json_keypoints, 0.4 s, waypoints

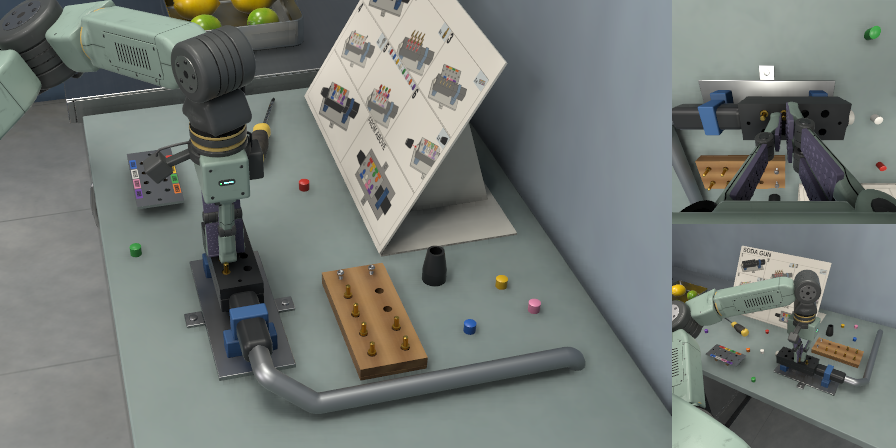R 648 -44 86, 0 0 -100, -2 100 0, 4. Camera 521 -1103 905, 19 78 -60, 97 -24 0
{"arm": {"points": [647.9, -44.4, 205.7, 648.3, -56.1, 85.7, 647.9, -31.6, 85.8]}}

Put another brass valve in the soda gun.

{"arm": {"points": [647.8, -44.5, 205.8, 648.4, -63.7, 85.7, 647.8, -24.0, 85.9]}}
